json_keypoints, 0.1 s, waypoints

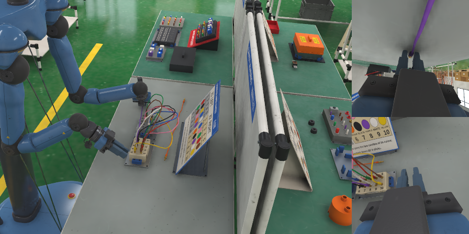R 486 -208 147, 82 0 -58, 0 -100 -1, 15. L 457 388 18, -5 64 -76, -100 -7 0, 16. Base. Camera 775 -1437 1189, -6 83 -56, 99 11 6
{"right": {"points": [388.0, -207.9, 216.1, 486.0, -190.0, 146.9, 485.9, -225.5, 146.7]}, "left": {"points": [462.5, 310.9, 109.8, 439.1, 386.9, 18.2, 474.5, 389.5, 18.2]}, "base": [0.0, 0.0, 0.000]}

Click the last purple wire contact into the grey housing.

{"right": {"points": [387.5, -208.0, 216.7, 485.5, -190.1, 147.5, 485.4, -225.6, 147.3]}, "left": {"points": [462.0, 310.6, 107.7, 446.5, 387.3, 16.2, 466.9, 388.8, 16.3]}, "base": [-0.1, -0.6, 0.000]}
